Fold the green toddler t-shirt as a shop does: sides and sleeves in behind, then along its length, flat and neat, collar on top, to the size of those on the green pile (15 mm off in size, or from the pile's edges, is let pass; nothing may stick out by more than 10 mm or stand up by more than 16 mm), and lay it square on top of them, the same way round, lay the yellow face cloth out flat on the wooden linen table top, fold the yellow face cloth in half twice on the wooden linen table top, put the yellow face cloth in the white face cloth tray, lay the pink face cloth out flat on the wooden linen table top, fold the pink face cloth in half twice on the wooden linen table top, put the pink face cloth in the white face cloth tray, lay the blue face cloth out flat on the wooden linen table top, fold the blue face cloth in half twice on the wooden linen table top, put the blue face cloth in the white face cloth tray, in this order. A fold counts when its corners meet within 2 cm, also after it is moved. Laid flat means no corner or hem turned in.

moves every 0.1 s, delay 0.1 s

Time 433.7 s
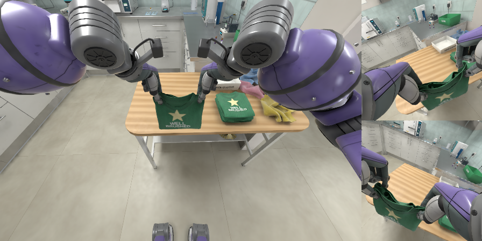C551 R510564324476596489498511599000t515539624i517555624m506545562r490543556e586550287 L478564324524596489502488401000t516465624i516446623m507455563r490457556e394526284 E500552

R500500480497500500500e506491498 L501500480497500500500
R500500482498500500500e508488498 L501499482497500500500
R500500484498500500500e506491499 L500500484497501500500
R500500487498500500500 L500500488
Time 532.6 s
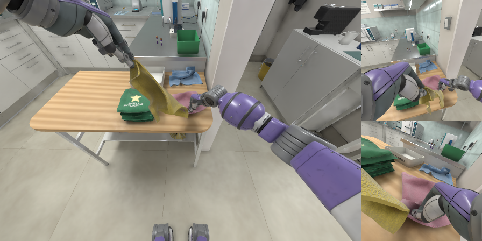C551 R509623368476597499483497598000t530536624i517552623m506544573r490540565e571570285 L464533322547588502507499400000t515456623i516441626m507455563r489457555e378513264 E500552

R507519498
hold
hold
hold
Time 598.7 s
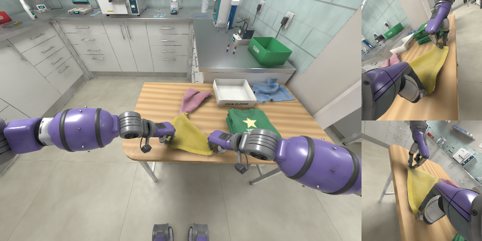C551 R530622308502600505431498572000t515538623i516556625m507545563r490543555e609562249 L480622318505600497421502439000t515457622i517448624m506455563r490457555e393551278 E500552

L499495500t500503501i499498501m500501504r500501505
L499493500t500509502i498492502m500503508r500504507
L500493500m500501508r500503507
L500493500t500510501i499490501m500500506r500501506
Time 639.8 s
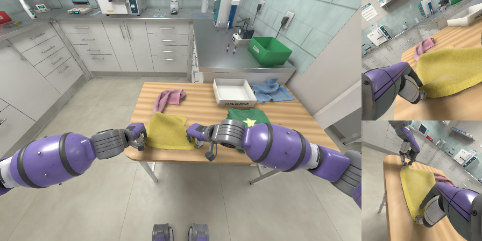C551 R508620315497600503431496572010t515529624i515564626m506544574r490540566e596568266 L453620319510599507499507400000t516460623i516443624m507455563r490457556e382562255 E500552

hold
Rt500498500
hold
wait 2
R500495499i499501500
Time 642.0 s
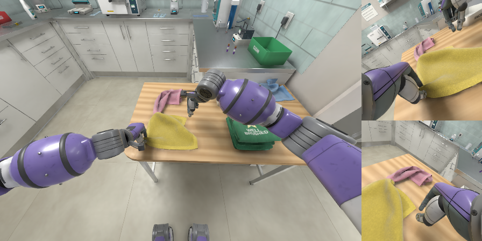C551 R504605347489598483490515598001t515534624i516558625m506543574r490540566e575564287 L453620319510599507499507400000t516460623i516443624m507455563r490457556e382562255 E500552

R498502508498506500500t500500501i500501500m500501500r500499500
R500500502500502500500t500499501m500500501r500499500
Rr500500501
hold
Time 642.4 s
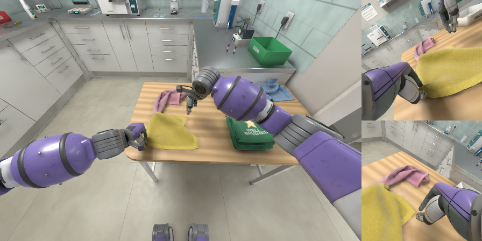C551 R504605351487598482498518598000t515535624i516558625m506543574r490540566e571564289 L453620320510599507499507400000t516460623i516443624m507455563r490457556e382562255 E500552

R498503499
R495508499498500499500
R492514498497501499500
R490519497496501498500
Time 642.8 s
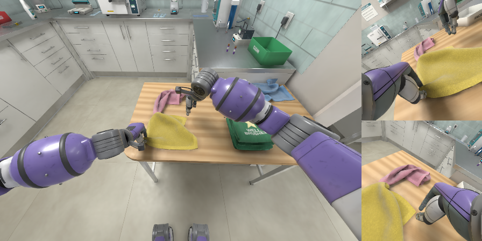C551 R503607350488597481498519598001t515535624i516558625m506543574r490540566e570564289 L453620320510599507499507400000t516460623i516443624m507455563r490457556e382562255 E500552

R492522497497501498500
R495522499497501499500
R498521500e495504499
R499518500e497503499
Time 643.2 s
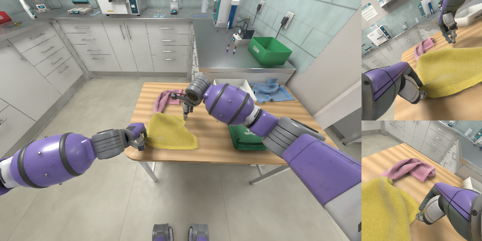C551 R500616349489597476500524597001t515535624i516558625m506543574r490540566e565567289 L453620320510599507499507400000t516460623i516443624m507455563r490457556e382562255 E500552

R500512500500500499500e499503499
R500506500
hold
hold
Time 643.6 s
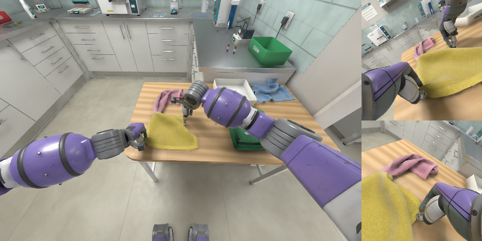C551 R500620349490597476500524597001t515535624i516558625m506543574r490540566e564568289 L453620319510599507499507400000t516460623i516443624m507455563r490457556e382562255 E500552

hold
R500501500
R500502499
R500502499
R500502499
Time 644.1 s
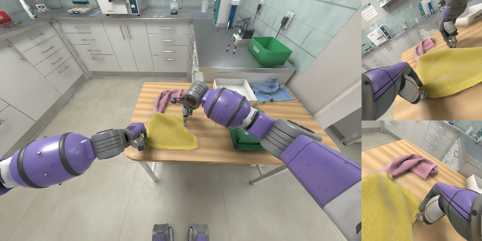C551 R500621349490597476500524597001t515535624i516558625m506543574r490540566e564568289 L453620319510599507499507400000t516460623i516443624m507455563r490457556e382562255 E500552

hold
R500502500
R500502500
R500503499
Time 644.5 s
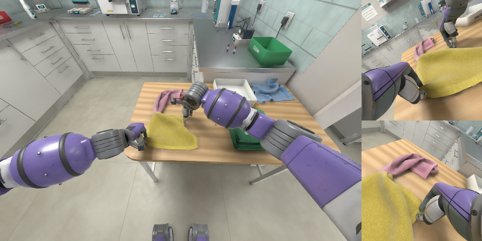C551 R500621349490597476500524597000t515535624i516558625m506543574r490540566e564569289 L453620319510599507499507400000t516460623i516443624m507455563r490457556e382562255 E500552

R501502501
R504502506
R506502510
R507503511i499503502
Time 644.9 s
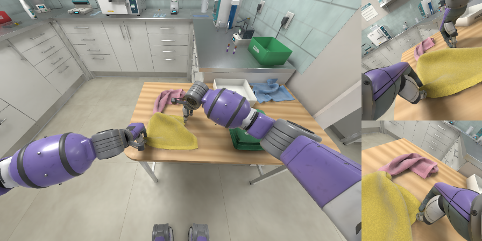C551 R501622351490597476500524597000t515535624i516556624m506543574r490540566e564569289 L453620319510599507499507400000t516460623i516443624m507455563r490457556e382562255 E500552

R507503511
R507503511i499506502
R507503512i498508502
R507504512i498510502
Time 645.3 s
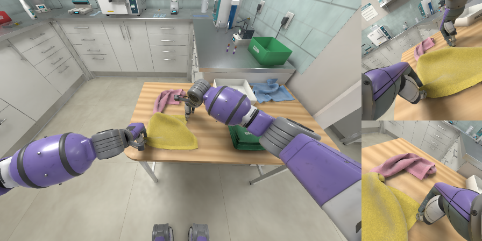C551 R503622355490597476500524597000t515535624i517552624m506543574r490540566e563568290 L453620320510599507499507400000t516460623i516443624m507455563r490457556e382562255 E500552

R507503511i498511503
R508504511i498513503
R508504511i498514503
R508504511i497514503
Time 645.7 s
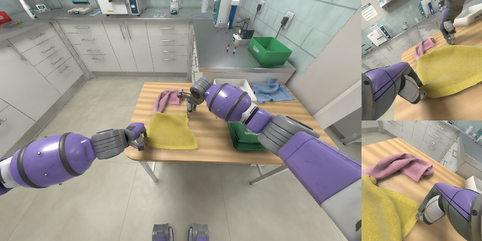C551 R506622360489597476500524597000t515535624i517553624m506543574r490540566e562566291 L453620320510599507499507400000t516460623i516443624m507455563r490457556e382562255 E500552

R507504511i497516503
R508505512i497516504
R508505512i497517504
R509505511
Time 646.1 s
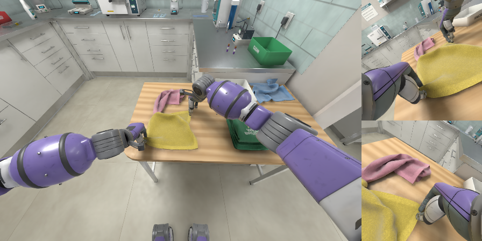C551 R508622364489597477500524597000t515535624i516554624m506543574r490540566e561565292 L453620320510599507499507400000t516460623i516443624m507455563r490457556e382562255 E500552

R507505509i497518503
R505506505
Ri497518503
Ri497518503
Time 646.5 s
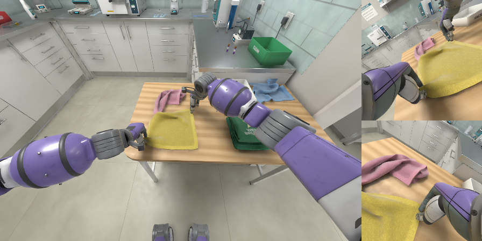C551 R510622367489597477500523597000t515535624i516556625m506543574r490540566e559564293 L453620320510599507499507400000t516460623i516443624m507455563r490457556e382562255 E500552

Ri497519503
Lt501490496i502511496m500500501r500500501
Ri497519503 L500500500t500497499i501505498m499500503r500501504
Ri497519503 L500500499t499507502i499497501m499501508r500503507
L500500498t499510502i499494501r500501506
Ri497519503 L500500498t500513501i499491501r500501506
Ri497520503 L500500498t500508500m500500502r500500504
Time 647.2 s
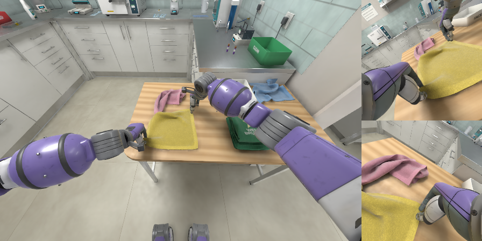C551 R510622367489597477500523597000t515535624i516557625m506543574r490540566e559564293 L453620319510599507499507400005t515467624i515438625m506456570r490459562e382562255 E500552

L501500499t500504500m500500502
L501500499t500503500i500497500m500500502
L500500499t500504500i500496500m500500502
Ri497520503 L500500498t500504500i500496500m500500502
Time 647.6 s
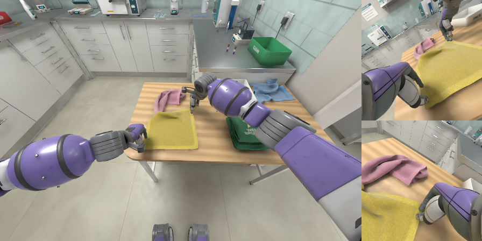C551 R510622367489597477500523597000t515535624i516558625m506543574r490540566e559564293 L453620318510599507499507400014t515474624i515433625m506456572r490459566e382562254 E500552

L500495498t500504500i500496500
L499486498t500503500
Ri497520502 L498479498t500504500i499497500
L499478498
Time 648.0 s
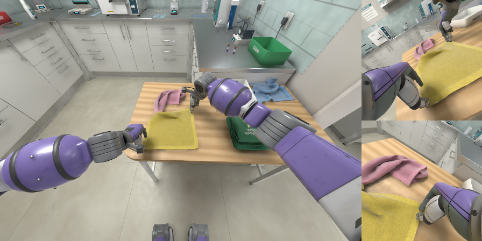C551 R510621367489597477500523597001t515535624i516559626m506543574r490540566e559564293 L453617317510599507499507400021t515478624i515428625m506456574r490459566e381561254 E500552

L500481504499504501500t500503500i499497500
L500486516499510501500i500498500e497486508
L501490525498515501500t500502500i500497500
Ri497518503 L501491528498517501500
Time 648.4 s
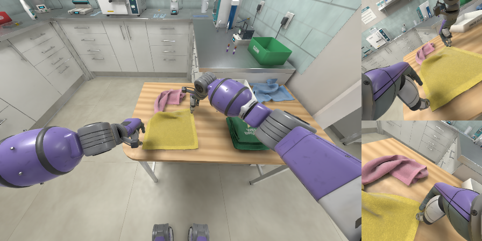C551 R510621367489597477500523597001t515535624i516560625m506543574r490540566e559564293 L453609318510599506493507400026t515481624i515425625m506456574r490459566e379556255 E500552

L502490528498518502500t500502500i500498500
Ri497517503 L501490528498517502500
L501491528498517501500t500503500i500498500
L501492528499517501500
